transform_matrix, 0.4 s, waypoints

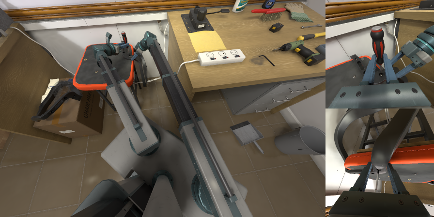R 507 692 592, -21 64 -74, -94 -35 -4, 47. L 491 727 692, 94 14 -32, 15 -99 1, 20. Camera 11 40 1211, 36 27 -89, 59 -81 0
right matrix: 0.284 -0.936 -0.206 0.507 -0.688 -0.349 0.636 0.692 -0.668 -0.039 -0.743 0.592; gripper: 0.047
left matrix: 0.318 0.152 0.936 0.491 0.058 -0.988 0.141 0.727 0.946 0.009 -0.323 0.692; gripper: 0.020

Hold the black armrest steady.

right matrix: 0.269 -0.943 -0.197 0.508 -0.692 -0.331 0.641 0.693 -0.670 -0.036 -0.742 0.592; gripper: 0.038
left matrix: 0.245 0.659 0.711 0.491 0.214 -0.752 0.623 0.725 0.946 -0.001 -0.326 0.691; gripper: 0.000
